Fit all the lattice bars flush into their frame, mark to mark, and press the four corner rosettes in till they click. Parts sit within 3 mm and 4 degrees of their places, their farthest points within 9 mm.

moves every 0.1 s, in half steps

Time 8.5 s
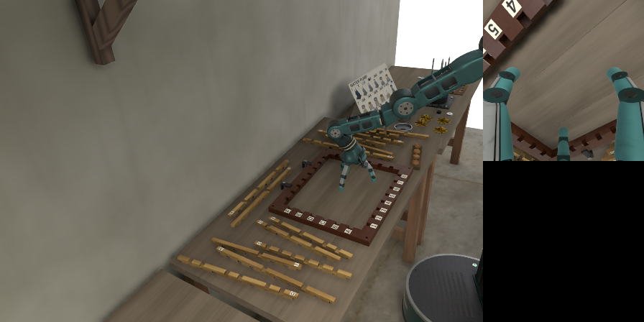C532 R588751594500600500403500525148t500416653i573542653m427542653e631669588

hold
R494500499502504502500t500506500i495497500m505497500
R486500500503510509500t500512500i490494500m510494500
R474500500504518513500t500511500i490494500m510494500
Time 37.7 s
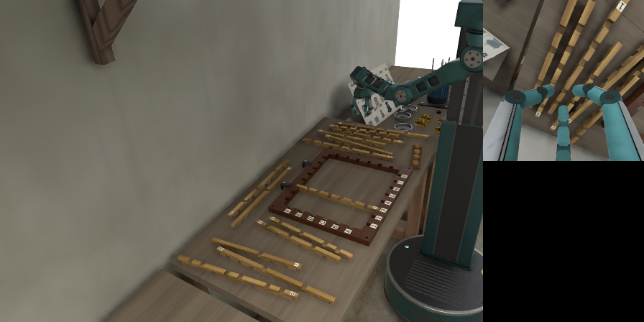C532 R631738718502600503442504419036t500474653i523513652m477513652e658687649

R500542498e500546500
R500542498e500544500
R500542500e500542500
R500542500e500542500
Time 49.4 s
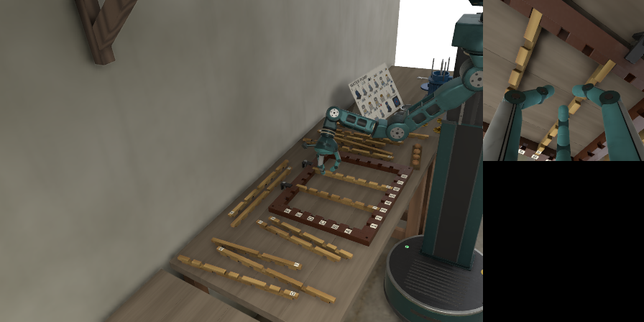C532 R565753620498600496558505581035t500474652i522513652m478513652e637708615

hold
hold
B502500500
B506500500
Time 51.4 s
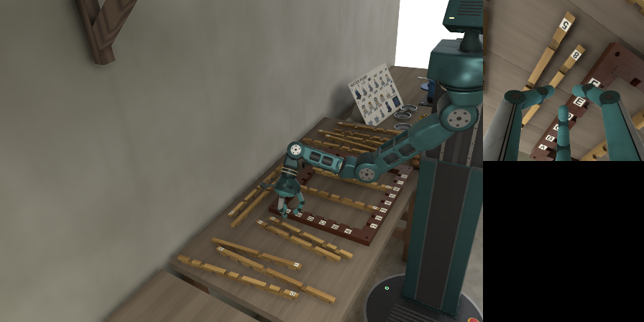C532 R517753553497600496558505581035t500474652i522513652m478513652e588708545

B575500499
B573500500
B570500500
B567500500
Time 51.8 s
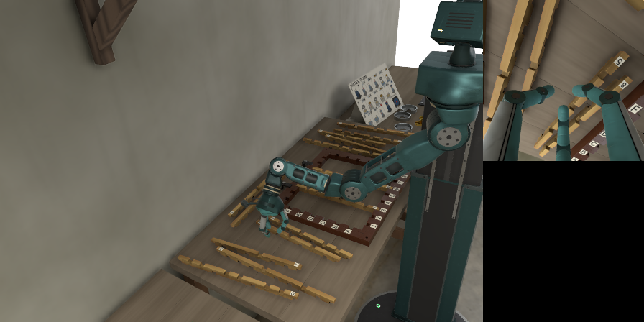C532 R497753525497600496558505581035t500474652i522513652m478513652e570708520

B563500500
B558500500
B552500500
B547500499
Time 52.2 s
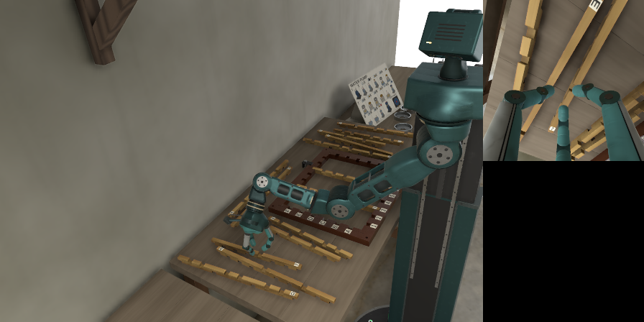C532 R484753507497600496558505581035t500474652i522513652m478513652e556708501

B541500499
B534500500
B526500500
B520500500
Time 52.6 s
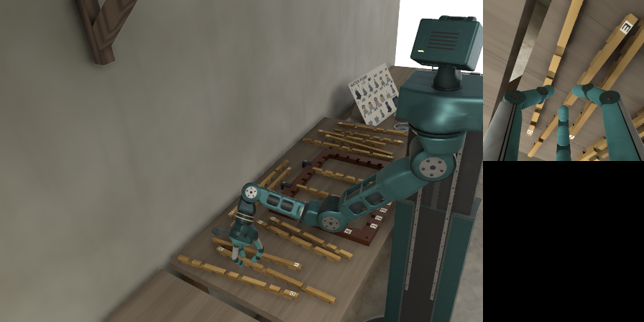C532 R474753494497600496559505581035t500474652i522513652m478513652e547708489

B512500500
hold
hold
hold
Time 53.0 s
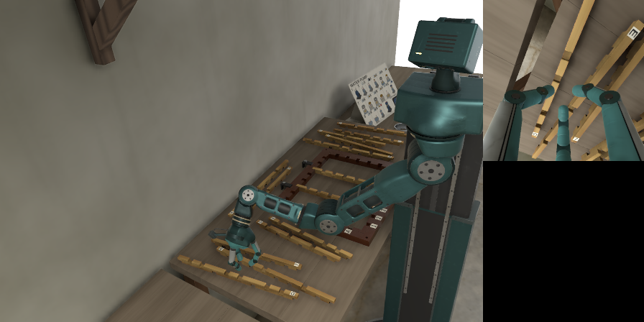C532 R472753491497600496559505581035t500474652i522513652m478513652e545708486

hold
hold
R496500497
R488500498504496503500
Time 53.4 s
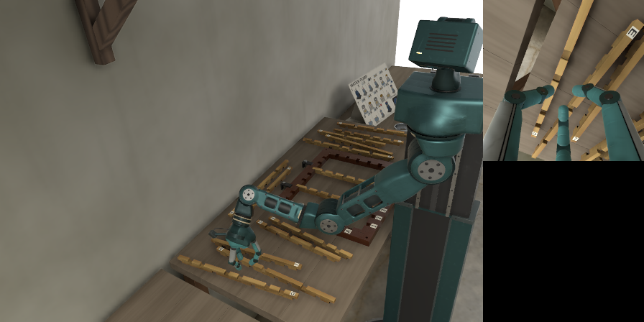C532 R472753491497600496559505581035t500474652i522513652m478513652e545708487

R478502499509490507500
R466508499513484510500
R460514500514482512500
R466520499513486510500
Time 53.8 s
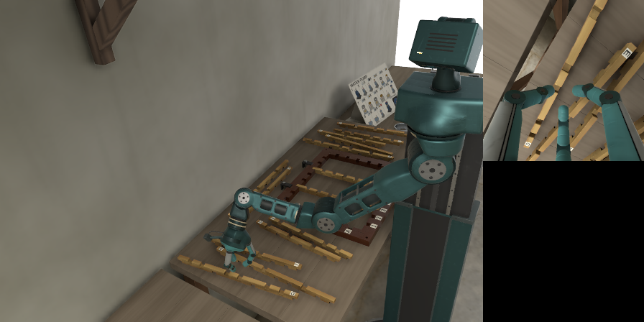C532 R466754492491600503550502586035t500474652i522513652m478513652e542705485

R478526499509490507500
R490518500
R498508500
hold
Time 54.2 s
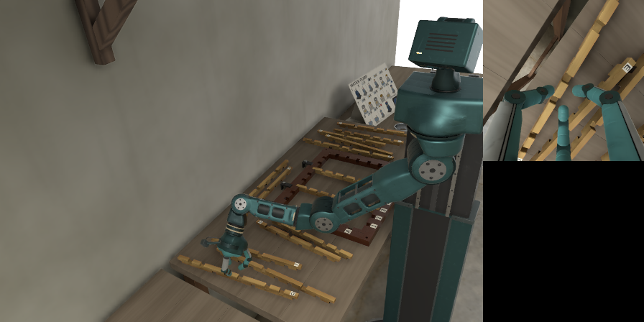C532 R463758492488599506546500589035t500474652i522513652m478513652e541704485

hold
hold
R502514502
R503528505
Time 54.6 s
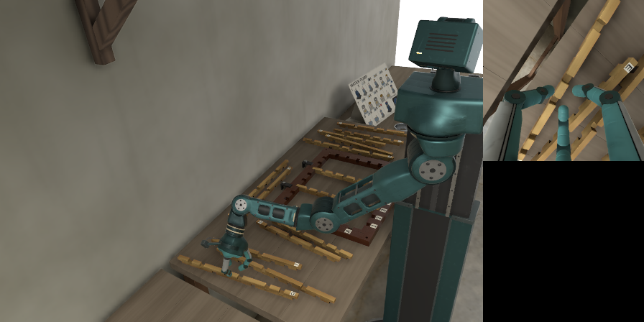C532 R463759492488599506546500589035t500474652i522513652m478513652e541705485

R505534505500502500500
R502530502t500502500i498499500m501499500
R502524500t500505500i496498500m503498500
R500516500i496498500
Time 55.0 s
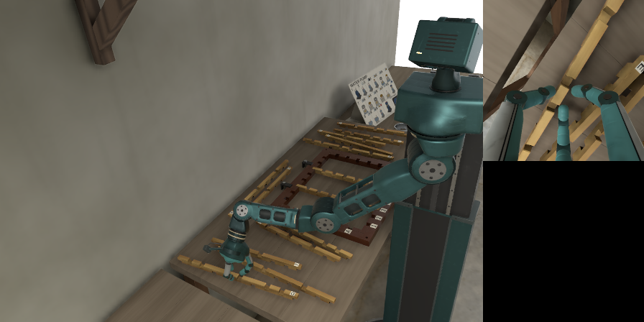C532 R463766492488599506547500588030t500477652i520512652m479512652e542705485

Rt500505500i496498500m503498500
Rt500499500i496498500m503498500
R502500502i496498500m503498500
R502500502i500500499m504498500
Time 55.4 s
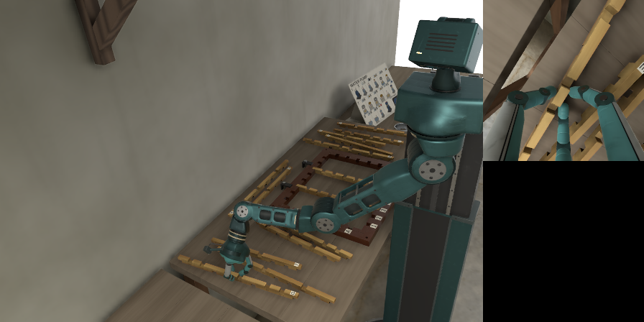C532 R464766492488599506547500588024t500477652i516509653m483510652e542705485

Ri501501500
R500498502m504498500
Rm504498500
R502500502m504498500
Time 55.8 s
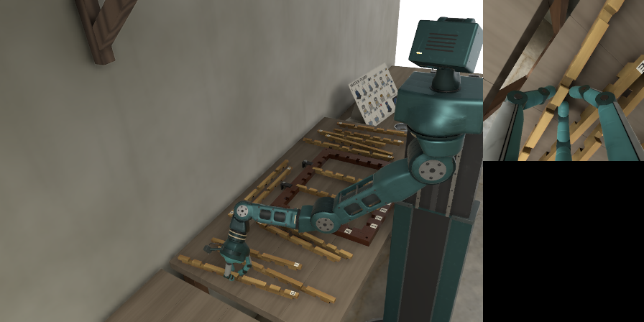C532 R464766493488599506547500588023t500477653i518510652m487508652e542705485

Rm504498500
Rm504497500
Rm505497500
Rm505497500
Rm506497499
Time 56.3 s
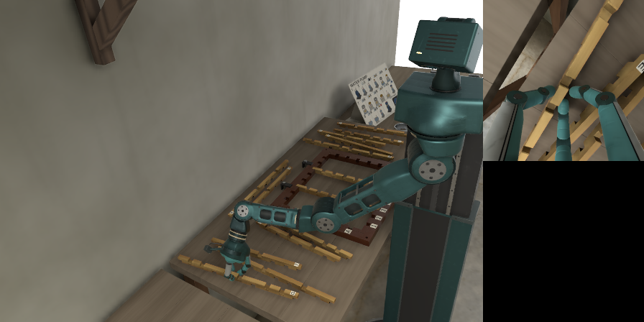C532 R464766493488599506547500588021t500476653i518510652m490506654e542705485

Rt500502499i499499499m503498498
Rt500515494i483490491m518490487
Rt500527486i469482478m531482473
R500498500t500535479i465480469m537478461
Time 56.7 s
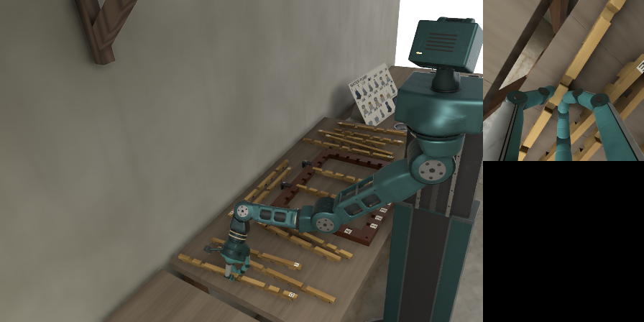C532 R464767493488599506547500588008t500476653i506504647m495503651e542705485

Ri473485475m535480464
Rt500535478i474485476m534480465
Rt500534479
hold
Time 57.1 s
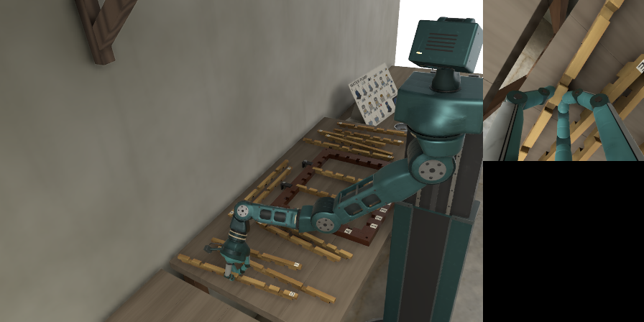C532 R464766493488599506547500588007t500477652i506503646m495503651e542705485

R500490500
R500476500
R504458501
R507442505500504500500m533480466
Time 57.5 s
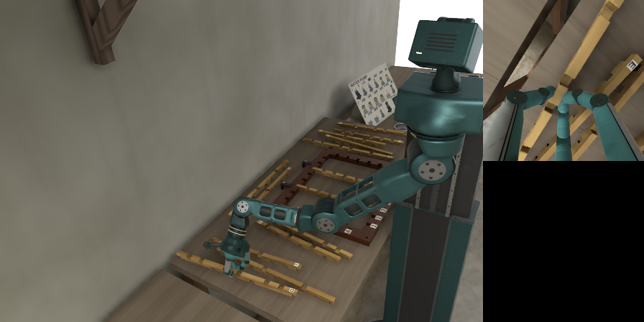C532 R464760493488599507547500588007t500477652i506503646m495503651e542706485

R525444520500516500500
R551458538500534500500
R569480551500544500500m534480464
R571490553500544500500
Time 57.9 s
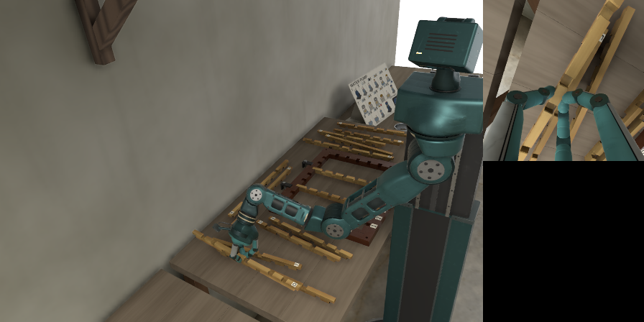C532 R474753501489599509567500575007t500477652i506503646m495503651e550713486

R560496545500538500500
R546500533500530500500
R527500522500520500500
R511500510
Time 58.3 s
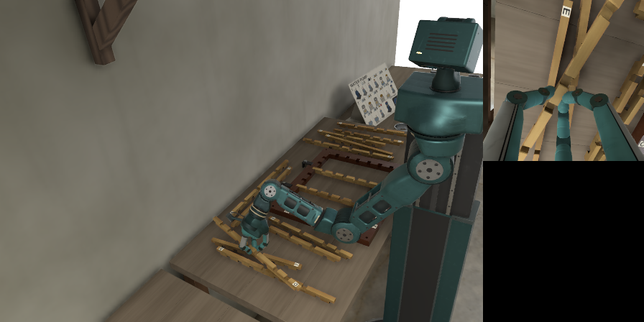C532 R483753508490599511579501561007t500477652i506503646m495503651e558719487

hold
hold
hold
B497500500
B488500500
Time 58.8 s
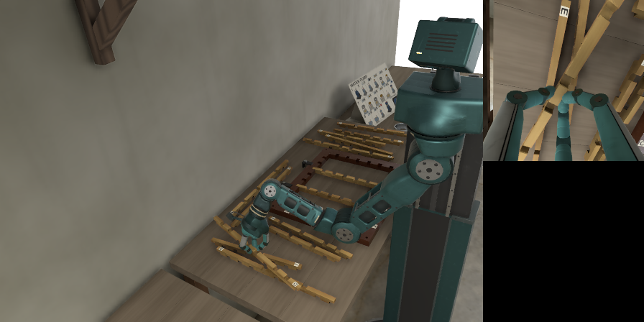C532 R483753508491599511579501561007t500477652i506503646m495503651e559719487

R502500500 B475500500
B461500500
B449500500
B441500500
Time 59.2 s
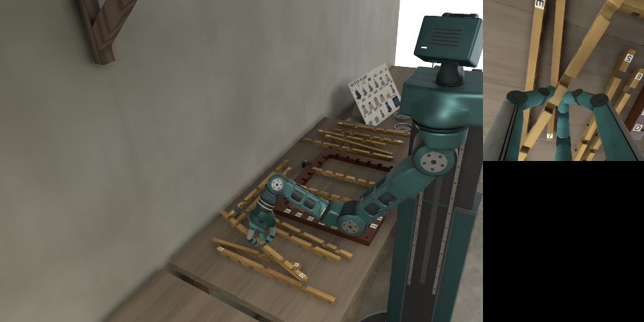C532 R489753516491599511579500561007t500477652i506503646m495503651e567719498

B436500500
B434500500
B434500500
B438500500
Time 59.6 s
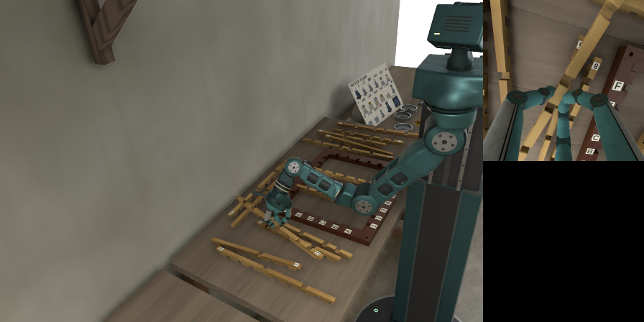C532 R505753538491599511579501561007t500477652i506503646m495503651e583719520

B445500500
B455500500
B467500500
B480500500
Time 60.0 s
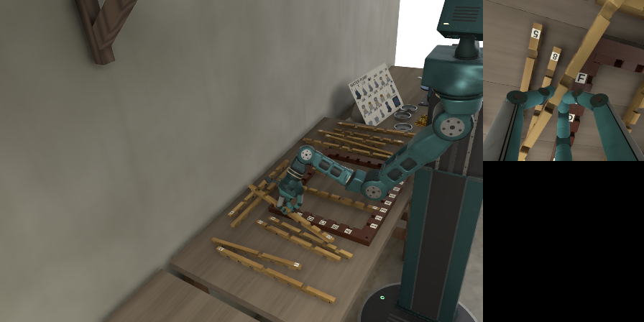C532 R519753558490599510579501561007t500477652i506503646m495503651e594719536

hold
hold
hold
hold
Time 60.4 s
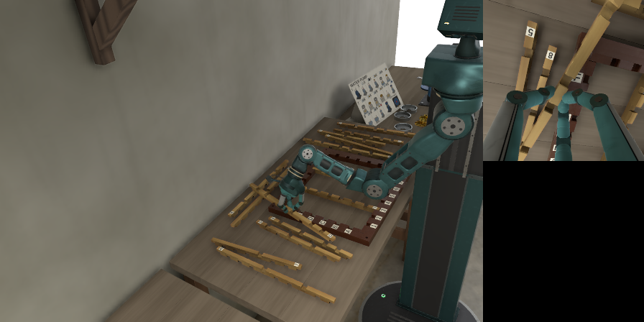C532 R519753558491599511579501561007t500477652i506503646m495503651e595719537

hold
hold
hold
hold
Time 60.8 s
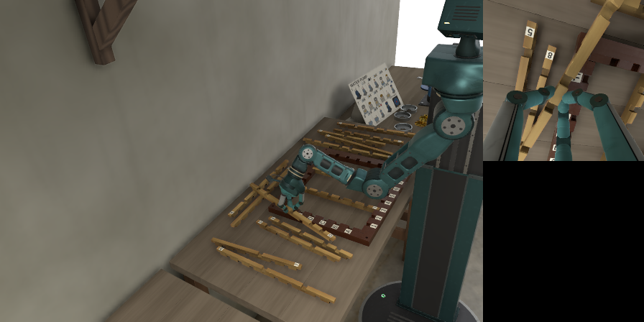C532 R519753559491599511579501561007t500477652i506503646m495503651e595719537

R513500508500508500500
R529500521500518500500
R547500535500528500500
R558498545500536502500
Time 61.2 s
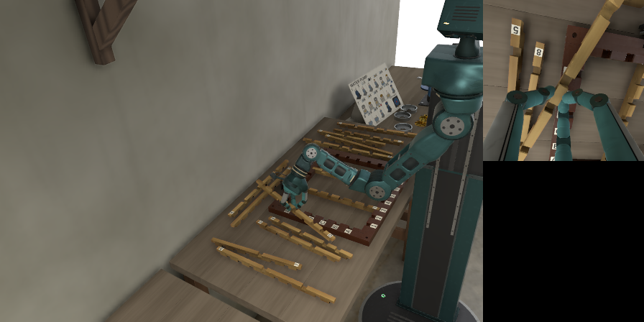C532 R523753561492599511584501554007t500477652i506503646m495503651e599722537

R573498555500548500500
R583500563500556500500
R592500571500560500500
R598500576500562500500
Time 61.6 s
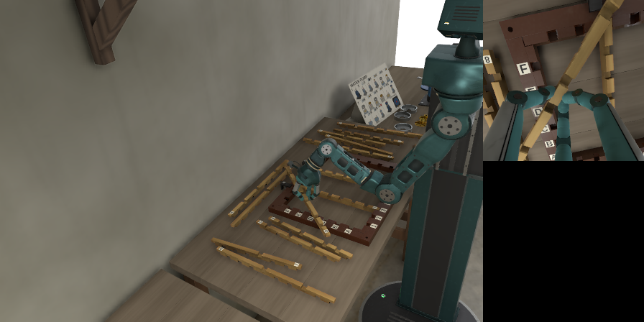C532 R541753575496599514599502517007t500477652i506503646m495503651e609727538

R598500576500562500500
R598500576500562500500
R596500573500562500500
R592500571502560500500
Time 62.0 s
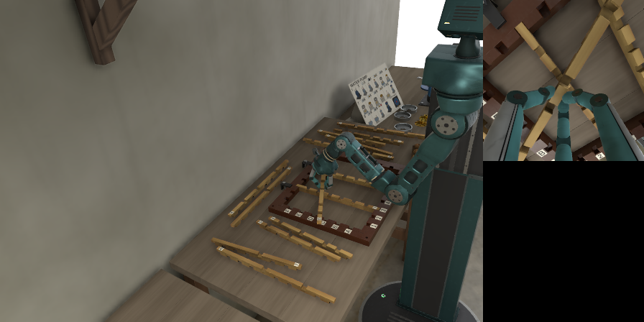C532 R561753591501599513596503473007t500477652i506503646m495503651e618730539

R581506563502552498500
R567514553500544498500
R545524537500530498500
R525530520502518500500
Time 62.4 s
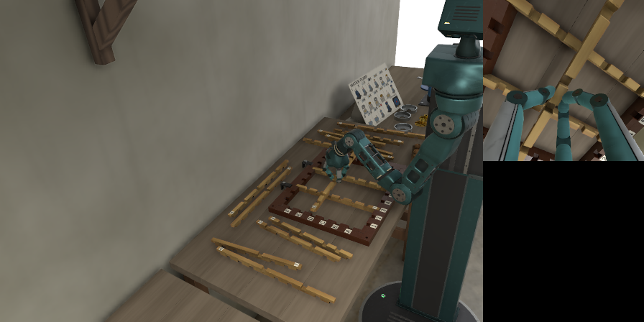C532 R575756602506599512583502444007t500477652i506503646m495503651e623731539

R511522508
hold
hold
hold
hold
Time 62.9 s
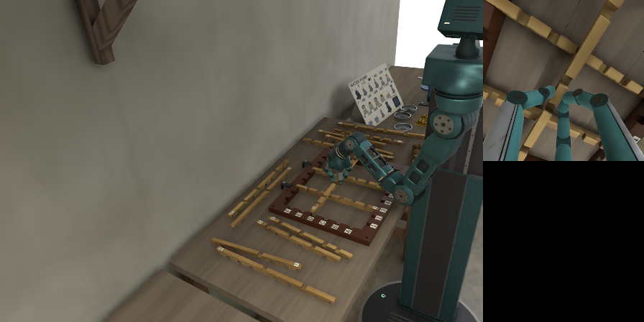C532 R577759603506599513581503442007t500477652i506503646m495503651e624731538

R500504498
R501508496498498498500
R501514496
R500518500500500500500
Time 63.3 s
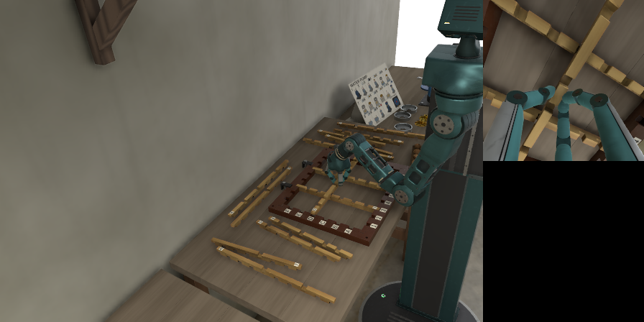C532 R577761602507599512582502442007t500477652i506503646m495503651e624731538

R500520500
R500520500
R500522500
R500518500
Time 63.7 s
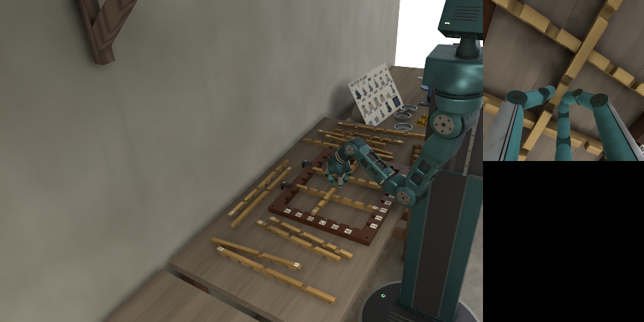C532 R577765602506599513581502442007t500477652i506503646m495503651e625732537

R500512500
hold
hold
hold
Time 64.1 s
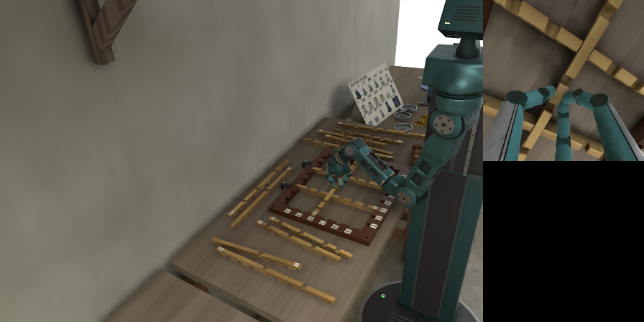C532 R577765602506599513581502442007t500477652i506503646m495503651e626732536

hold
R500508500
R500512500
R500514500
R500514500
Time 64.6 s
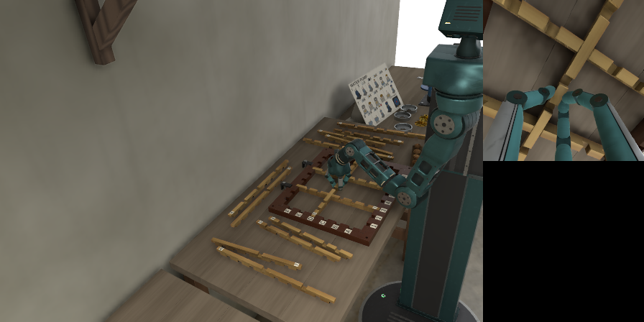C532 R577766602506599513581503442007t500477652i506503646m495503651e626732536

R500514500
Rt500527486i480488483m528484475
R500506500t500510496i493496495m510494493
R500500500t500499500i501500500m499500500
Rt500499500
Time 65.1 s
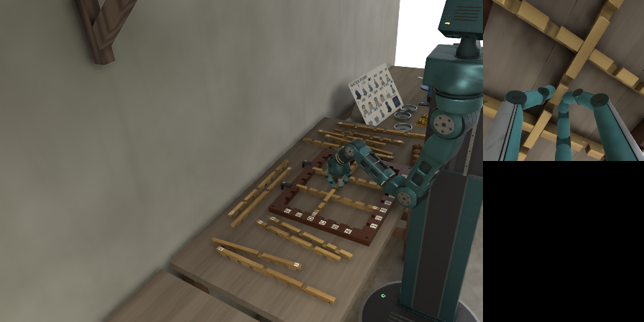C532 R577766602506599513581503442009t500475652i506504647m494503651e626732536

R500500502t500499500i501501500m499501500
R498498502t500498499i502501500m499501499
Rt500495500i507504502m494504500
R496494501t500494500i512507504m487508500
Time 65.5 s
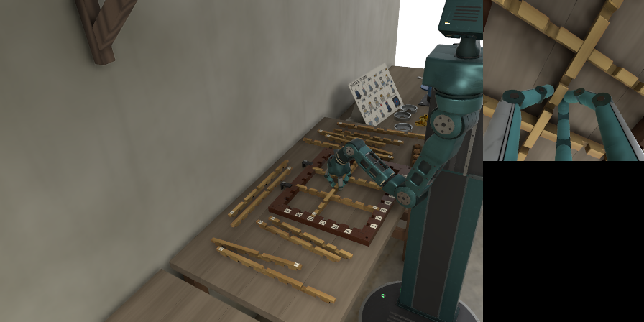C532 R577766602506599513581502442016t500472652i509505647m491505651e626732536

R498490502t500497501i513508505m482510501
R500476502t500501500i509505503m488507501
R498462500500498500500t500504500i504502502m495503501
R487448494500488500500t500505500i502501501m500500501
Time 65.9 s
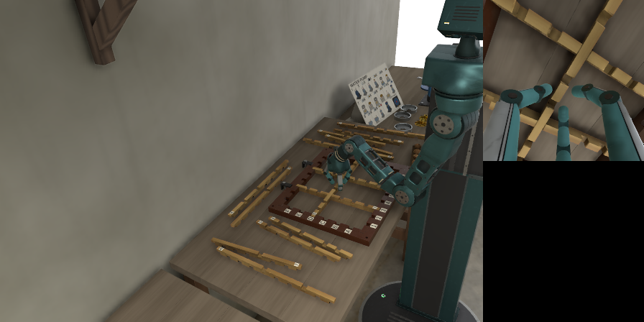C532 R576761603506599513582502442038t500470652i521512652m476514652e624731538

R474446486500476498500
R455460477502460498500
R438482468502446498500
R429494463504436499500
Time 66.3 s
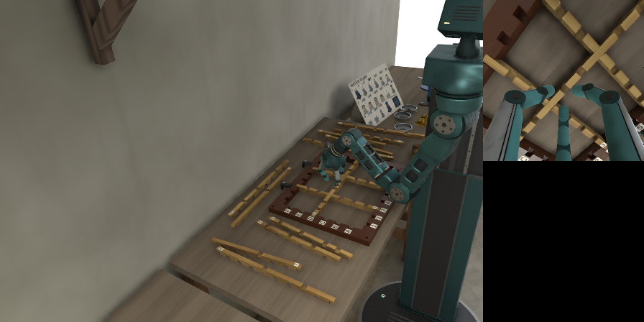C532 R570753599504599515592502460036t500474653i522513652m477513653e620730540

R425498460504434499500
R427500461504434499500
R429500463502436500500
R436500468502444500500
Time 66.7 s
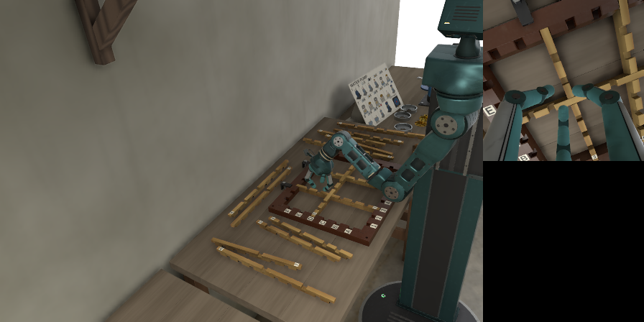C532 R552753590497598519599501512035t500474653i522513652m477513653e614727542

R445500474502452500500
R459500478502462500500
R470500483502472502500
R483498491500484502500
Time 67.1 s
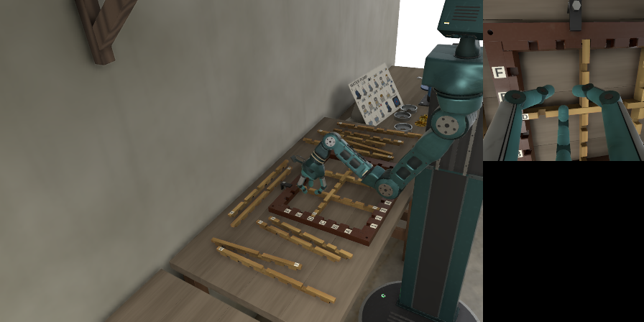C532 R543753586491598519592501539035t500474653i522513652m477513653e610725543

R494500497
hold
hold
hold
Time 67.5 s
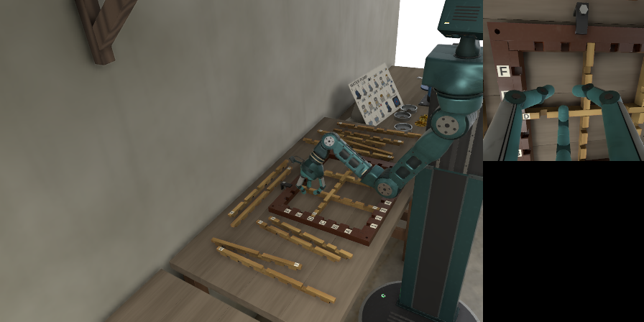C532 R542753585490598518591501542035t500474653i522513652m477513653e609725544

B496500497
B488500492
B477500485
B468501479
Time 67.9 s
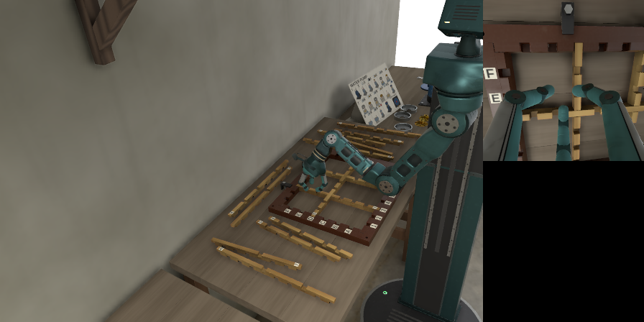C532 R547753592491598519592501539035t500474653i522513652m477513653e612725548

B460501474
B452501470
B445502466
B439502460
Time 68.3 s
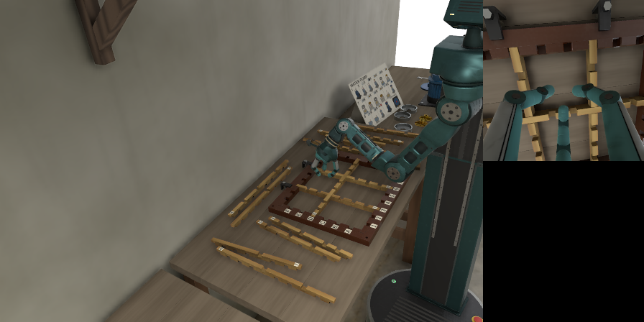C532 R565753618493598519595501531035t500474653i522513652m477513653e625725566

R504500503 B434503458
B430503456
B428503454
R502498500 B427503454
